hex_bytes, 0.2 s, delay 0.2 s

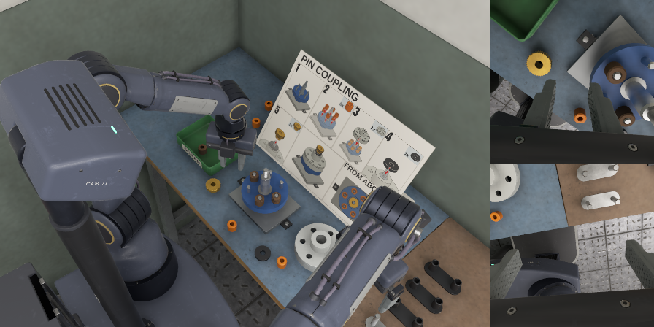R 208 856 374, 0 100 0, 57 0 -82, 110. L -33 1008 747, 0 100 0, 97 0 -23, 34. Base. Camera 1133, 0 80 59, 100 0 0

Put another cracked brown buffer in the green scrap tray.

80180680280080080000071598184B7FB7F5892B14800800800
